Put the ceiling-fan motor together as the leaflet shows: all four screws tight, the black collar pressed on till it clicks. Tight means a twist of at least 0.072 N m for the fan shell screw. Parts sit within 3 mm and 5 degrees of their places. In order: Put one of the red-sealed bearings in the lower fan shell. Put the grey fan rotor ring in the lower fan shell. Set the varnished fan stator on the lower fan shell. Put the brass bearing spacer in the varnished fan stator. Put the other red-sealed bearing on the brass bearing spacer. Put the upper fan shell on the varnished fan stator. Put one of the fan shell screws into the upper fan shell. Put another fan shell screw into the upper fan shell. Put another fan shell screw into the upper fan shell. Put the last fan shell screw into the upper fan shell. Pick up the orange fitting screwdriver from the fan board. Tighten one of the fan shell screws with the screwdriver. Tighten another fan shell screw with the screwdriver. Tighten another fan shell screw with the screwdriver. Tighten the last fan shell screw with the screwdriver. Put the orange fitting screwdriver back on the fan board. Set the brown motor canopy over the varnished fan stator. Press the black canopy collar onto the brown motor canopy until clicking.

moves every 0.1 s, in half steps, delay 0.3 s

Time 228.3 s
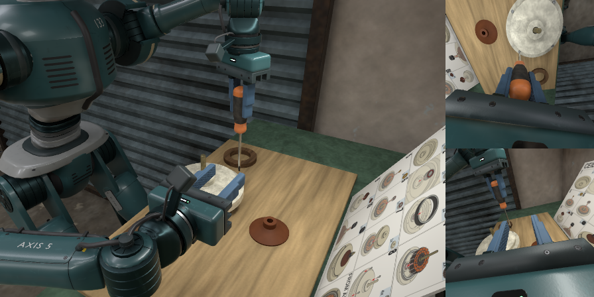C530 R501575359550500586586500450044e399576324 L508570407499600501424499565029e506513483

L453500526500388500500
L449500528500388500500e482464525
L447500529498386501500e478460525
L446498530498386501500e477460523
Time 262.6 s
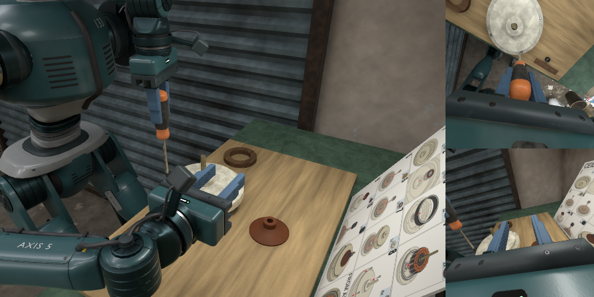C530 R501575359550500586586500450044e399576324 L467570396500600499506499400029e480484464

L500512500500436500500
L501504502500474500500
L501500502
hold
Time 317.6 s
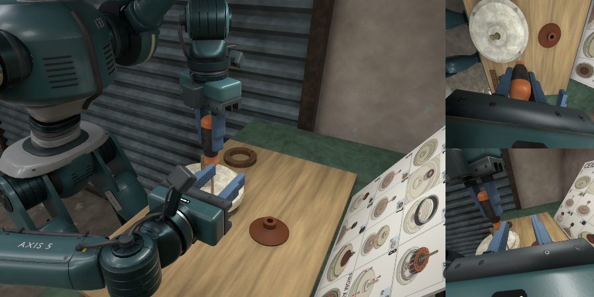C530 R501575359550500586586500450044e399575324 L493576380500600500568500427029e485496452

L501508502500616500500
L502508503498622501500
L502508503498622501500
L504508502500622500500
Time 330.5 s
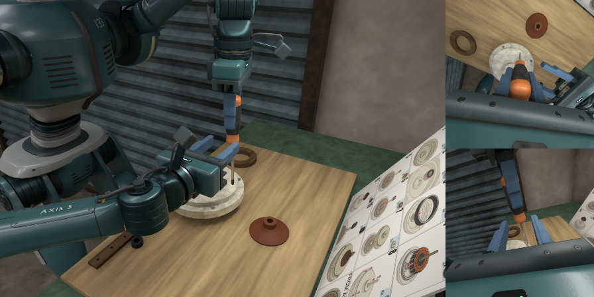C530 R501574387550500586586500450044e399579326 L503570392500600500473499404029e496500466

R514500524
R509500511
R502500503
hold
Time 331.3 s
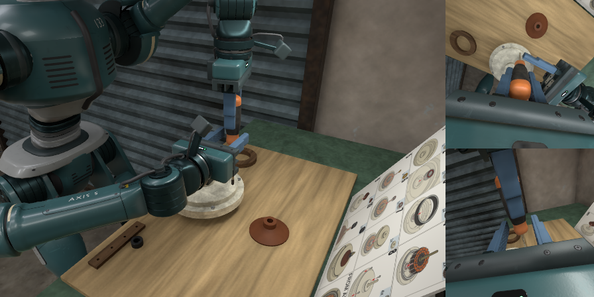C530 R505574394550500586586500450041e405579328 L503570392500600500473499404029e496500466

L500500500
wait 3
L500500500500500500519
hold
hold
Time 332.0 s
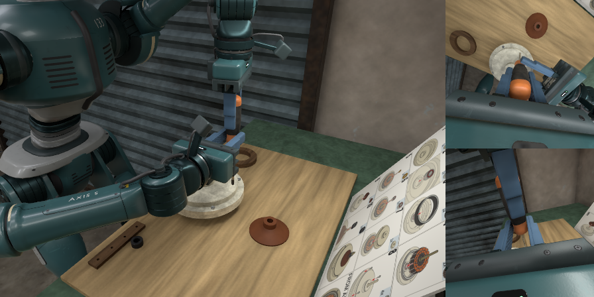C530 R505574394550500586586500450027e405579328 L504570392500600499473499404029e496500466

hold
hold
hold
L500486500
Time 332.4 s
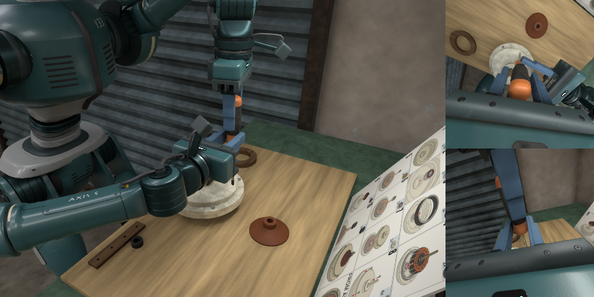C530 R505574394550500586586500450027e405579328 L504570392499600499473499404048e496500466

L500460500e486480504
L498434501
L498418501
L506420510
L519432528
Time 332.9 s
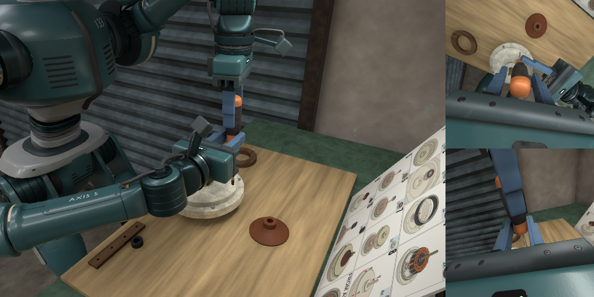C530 R505574394550500586586500450027e405580328 L504563392500600499473499404048e494497467

L534456549
L552482571
R500500500489502504500 L558506582500504500500
R502502499468504512500 L554518579500512500500
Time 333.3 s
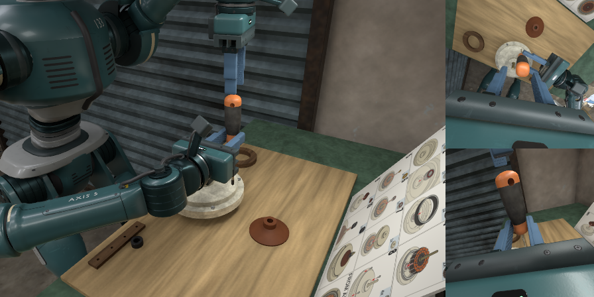C530 R505574394550500586586500450027e405579328 L506549396500600499473499404048e493493472

R506500483451506520500 L548526569502520499500
R514502457442506523500 L545536564502530499500e517520553
R521504434438508525500 L543542560502534499500
R526504419436508526500 L542544559500536500500
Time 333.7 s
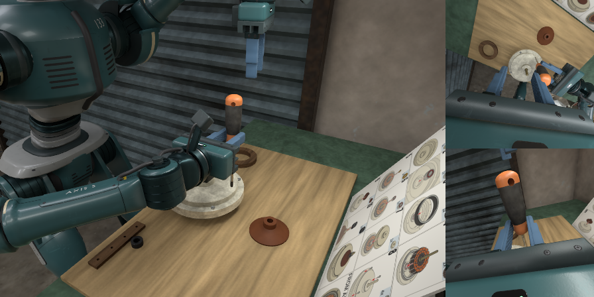C530 R505575393551515584586497448027e406568323 L517550412500600499468499405048e497496487

R527510412438508525500e536394506 L542546559500536500500
R529516404438508525500 L542546559500536500500
R529526401438508525500 L541546557502536499500
R531536400440508524500 L541546557502536499500
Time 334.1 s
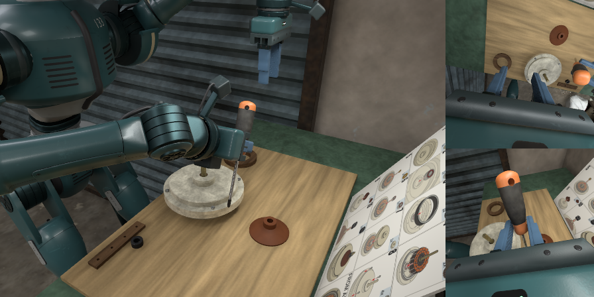C530 R510576377548563561584488447027e412544321 L527560426500600499443499418048e501502497

R531548400443508522500 L541544557500536500500
R529558404447506520500 L538542552500532500500
R527568412453506519500 L527530537500522500500
R524574420460504515500 L513514518
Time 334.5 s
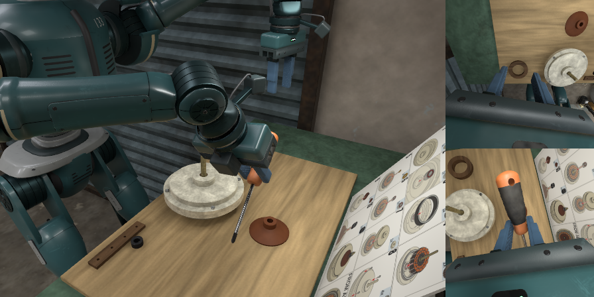C530 R516582358539587530583481448027e423532328 L535569437500600500426500433048e503509506

R522582431469502511500
R518588440479502508500
R515592451487500505500 L500500500500502500500
R512592465
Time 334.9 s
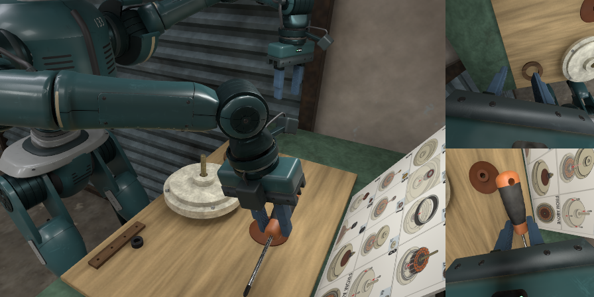C530 R522597338527596497584475452027e433535337 L540574443500600500418500443048e504512510

R508580479 L500500500500500500500
R504560491500500500500
R502540496
R500528500
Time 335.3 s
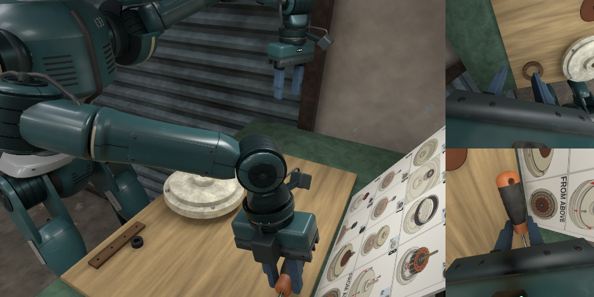C530 R525613330524597491584475453027e438547344 L540574443500600500417500444048e504513510

R501516502
hold
hold
hold
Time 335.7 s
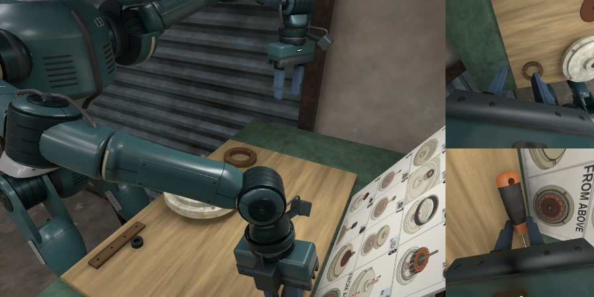C530 R525621329524597491584474453027e440551346 L540574443500600500417500444048e504513510

R500504500500500500510 L496512477
R500500500500500500507 L489524451500502500500e508496458
R496480500 L482536427
R490456499500502500500 L479540415500502500497
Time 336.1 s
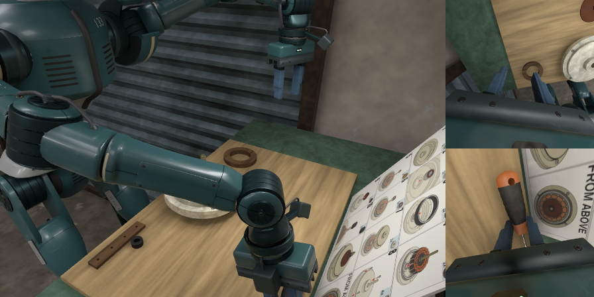C530 R525620329525596491584474453031e440551346 L539575442500600500417500444048e504513508

R464440491502510503500 L478542408500504500497
R435438488504518507500 L478546404
R417440482504522511500e437438437 L478546404500502500500
R413440482504524511500e438440446 L479546406500504500500
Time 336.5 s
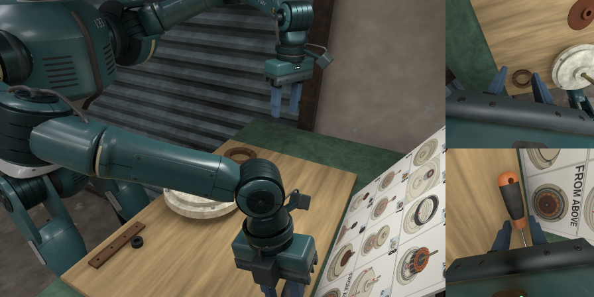C530 R522613329524597491583475450034e436545341 L535583425500600500416500446045e507514493

R412440485506524510500e435444453 L479546406
R410442486508524509500 L477546407
R411440483509524511500 L476546405500502500500
R411440483507524512500 L479546406500504500500
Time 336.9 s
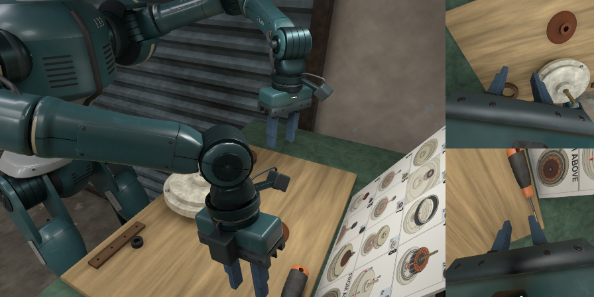C530 R502599325515598491574483435034e422533328 L530594402499600501415500447045e507519474

R412438485507524512500 L479548406
R412440485508524509500 L480546412497504499500
R412440485508524509500 L484546435
R416442485508522509500 L491544461
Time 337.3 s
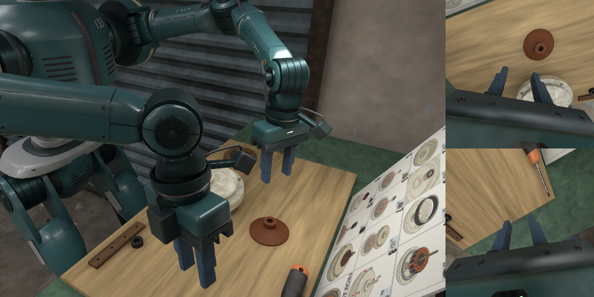C530 R484587322507600494563491423034e408525321 L525604383499600501414500449045e503529454

R427448488508520509500 L498530485500500500500
R443460490507516508500 L501512495
R469478495
R490492499
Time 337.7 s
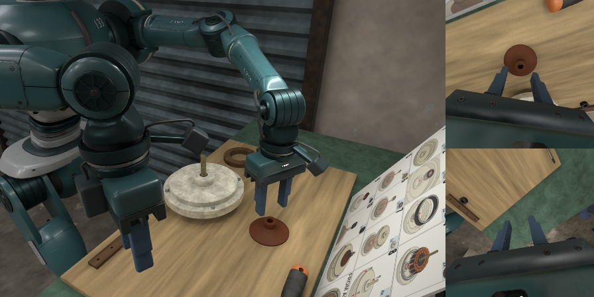C530 R468575319501600499551499414034e394521318 L523611375499600501413499450045e498537444

R498500501
hold
L500502500
L500520500
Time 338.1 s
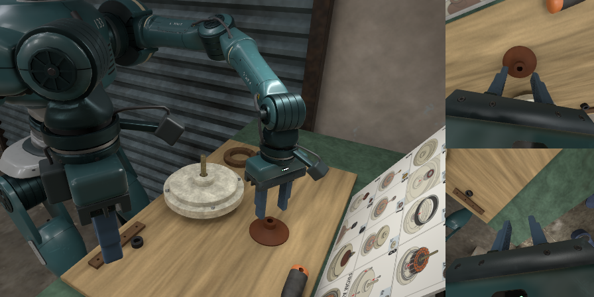C530 R465574319500600500549500413034e390520317 L523611375499600500413499450045e498538443

L500540500
L500544500
L500534500
L501518502
hold
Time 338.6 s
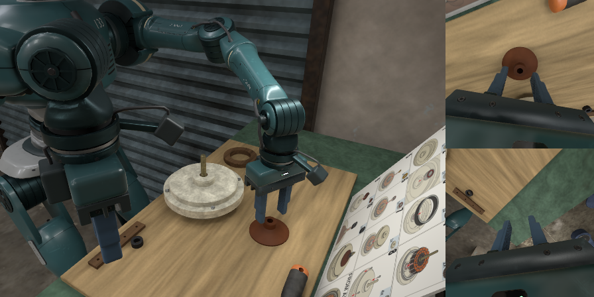C530 R465574319500600500549500413034e390520317 L523617375499600500413499450045e497541442

hold
L500500500500500500460
L500500500500500500460
L500500500500500500460
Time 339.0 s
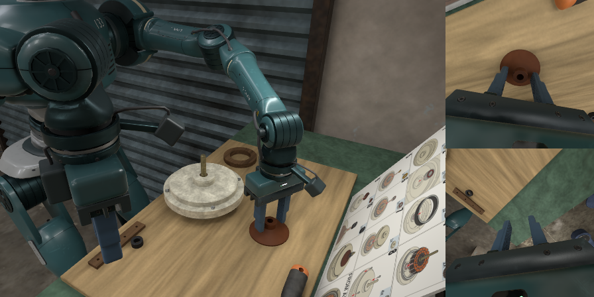C530 R465574319500600500549500413034e390520317 L523619375499600500413499450045e497543442

L499500498500500500465
L500500500
hold
hold
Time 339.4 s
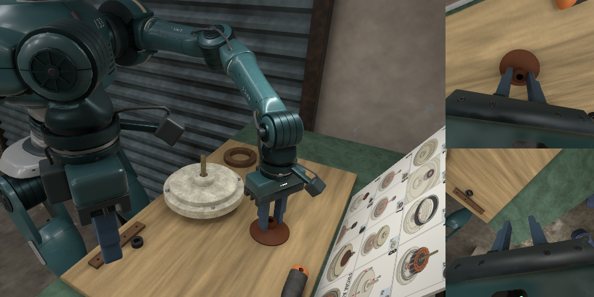C530 R465574319500600500549500413034e391520317 L523619375499600500413499450027e497543442

hold
L497476502
L491450505
L484424512e514434527
L474412518500500500500
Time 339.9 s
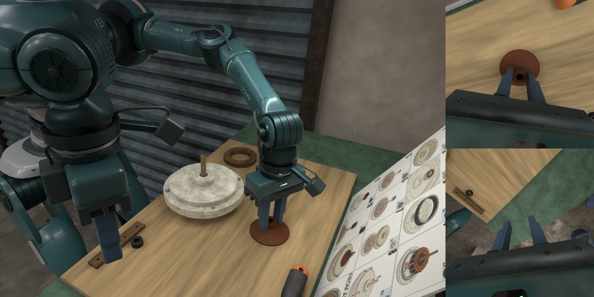C530 R465574319500600500549500413034e390520317 L523616376499600500413499450027e497542443

L471404522
L468404524
L459410529
L448424538
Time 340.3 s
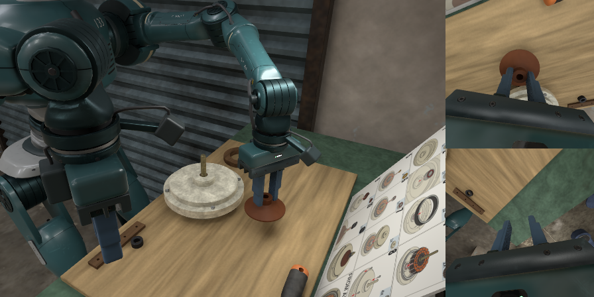C530 R465574319500600500549500413034e391520317 L519601379500600500413500450027e500527450

L434452549
L423476555
L418494561e501458553
L419500560500500500500
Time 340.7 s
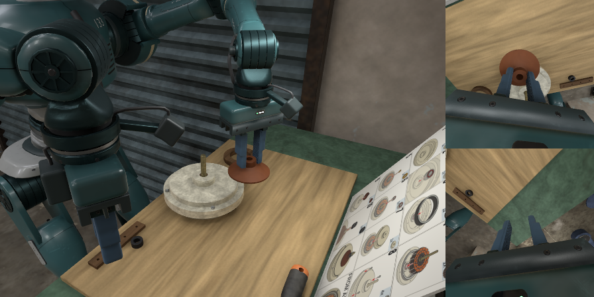C530 R465574319500600500549500413034e390520317 L506585388499600500413500450027e501514460

L432502550
L448502538
L470502520
L488500507
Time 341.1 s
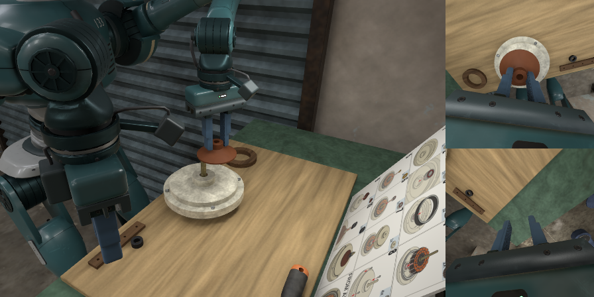C530 R465574319500600500549500413034e390520317 L492584398500600500413500450027e501506470

hold
hold
L500514500
L500528500501502502500
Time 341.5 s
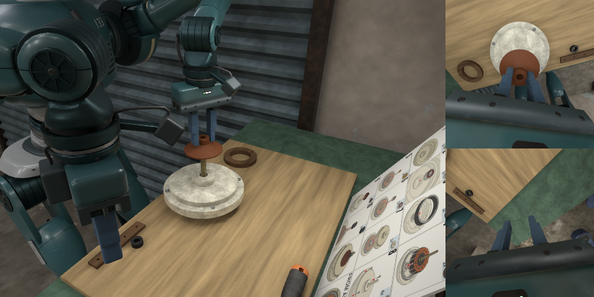C530 R465574319500600500549500413034e390520317 L488585401499600500413499450027e501505472

L500530500
L500522500
L500518500
R500500500 L500516500
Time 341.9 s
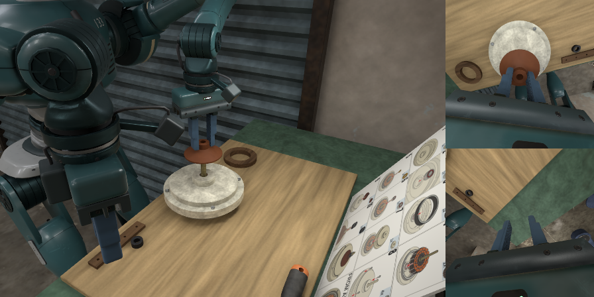C530 R465574319500600500549500413034e390520317 L488589401498600501413499451027e502507471

L500510500
L500504500
hold
hold
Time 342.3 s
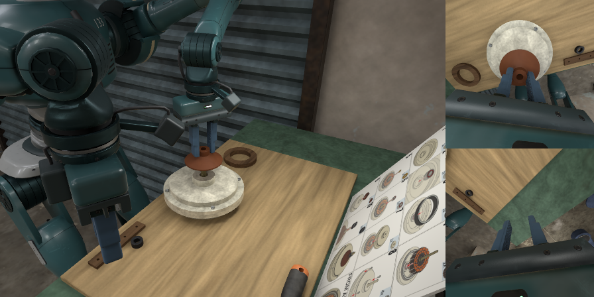C530 R465574319500600500549500413034e391520317 L488592401498600501413499451027e502509470

L500520500
L500538500
L500544500
L502538499
L500528500e499508491
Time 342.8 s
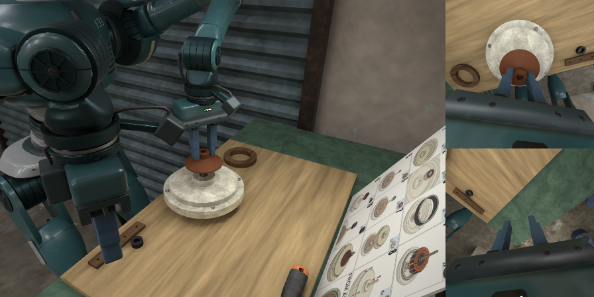C530 R465574319500600500549500413034e391520317 L488596401498600501413499451027e503511469

L502518499
L502508499
hold
hold
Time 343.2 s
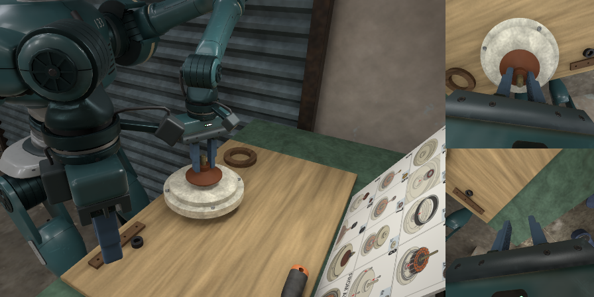C530 R465574319500600500549500413034e391520317 L488602401498600501413499451027e503513467

R497518523501516497500 L502504499500498500512
R492538549501532495503e484502496 L502500499
R488556573502544492500 L500476500
R488562584503552489500 L501448502
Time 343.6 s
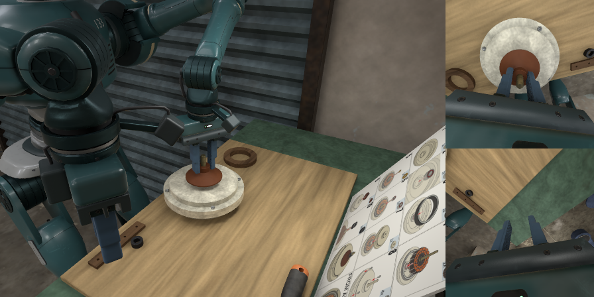C530 R465576322501600500543500410034e390521317 L488603401498600501413499450036e503513467

R485568593503556489500 L513426513
R485570593503558489500 L531422528
R486568594500558488500 L553438545
R485570595500560488500e533506504 L571460560
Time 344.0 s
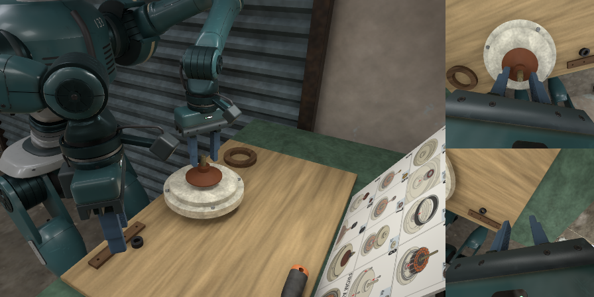C530 R462588337507600500512499401037e387523316 L489593402498600501413499450039e503509471

R485568593500558488500e550506510 L579474567
R486568585499556491500e568512516 L582478567499500498500
R488564565499542494500 L581480566
R492556542500528496500 L582480567
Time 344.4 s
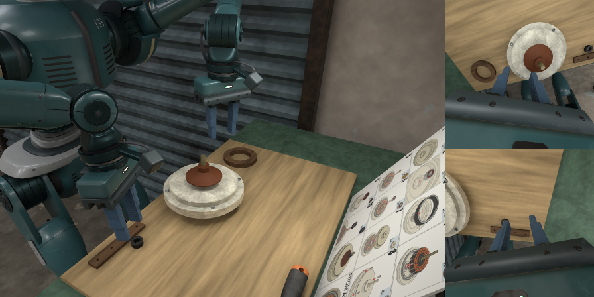C530 R459602356514599495470499404037e394524317 L503583413498600500413499450039e504507486

R495534519501514497500 L582480567e496506556
R499512505 L581480566
L578480565
L578482565501500497500
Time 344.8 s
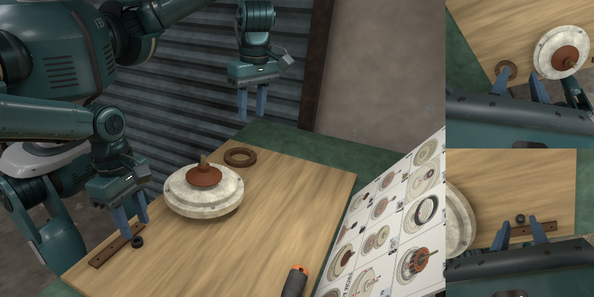C530 R458614366516598490450500414037e405529319 L522578429499600500413499450039e504509500

L568484555
L552486544
L528492523
hold
